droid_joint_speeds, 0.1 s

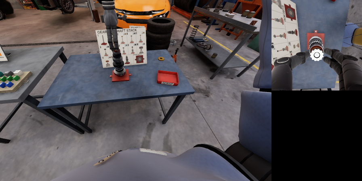R joints 135 7 -121 93 -63 46 -7, 733 87 257, -4 1 -100, -100 -2 4, 44, tips 0 -34 176, 15 33 178, -15 33 178. Torso joints 494. Base. Camera 132 -8 524, 63 -4 -77, -6 -100 0

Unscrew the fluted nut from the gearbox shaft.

[-0.13, 0.07, 0.16, -0.01, -0.16, -0.09, 1.72, 0.71, 0.000, 0.000, 0.000, 0.000, 0.000, 0.000, 0.000, 0.000, 0.000, 0.015, 0.000, 0.000, 0.00]
